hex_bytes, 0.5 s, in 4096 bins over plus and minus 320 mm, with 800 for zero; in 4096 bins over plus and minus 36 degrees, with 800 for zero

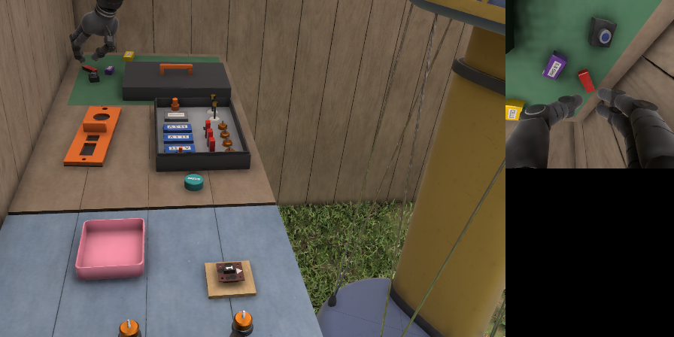R -490 558 1558, -43 85 30, -81 -22 -55, 22, tips 0 -23 176, 15 22 178, -15 22 178. Base. Camera 1412, 4 52 85, 100 -7 0

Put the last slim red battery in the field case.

8067FD80A800800800D688007F480080080680080080C800800800800
